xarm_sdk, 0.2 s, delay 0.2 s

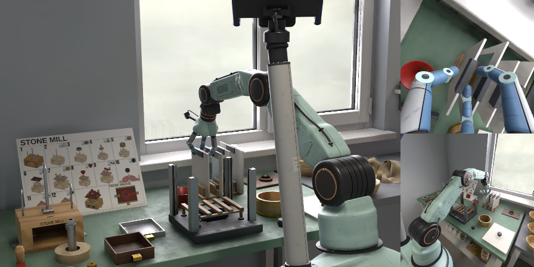R 730 -32 178, 42 -5 -91, -11 -99 1, 38, tips 0 -27 146, 23 13 146, -24 13 146. Base. Camera -1037 1006 665, 85 -49 -20, -51 -86 -2
arm.set_servo_cartesian([729.8, -31.7, 177.9, 179.7, -24.8, -6.4])
arm.set_gripper_position(225)
arm.move_thumb(0.0, -26.7, 146.4)
arm.move_index(22.9, 13.5, 146.4)
arm.move_middle(-23.5, 13.4, 146.1)
base.move(0.0, 0.0, 0.0)

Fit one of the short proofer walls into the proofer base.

arm.set_servo_cartesian([730.2, -31.7, 177.6, 179.7, -25.0, -6.4])
arm.set_gripper_position(111)
arm.move_thumb(0.0, -14.7, 146.4)
arm.move_index(14.9, 8.5, 146.4)
arm.move_middle(-15.5, 9.3, 147.1)
base.move(0.0, 0.2, 0.0)
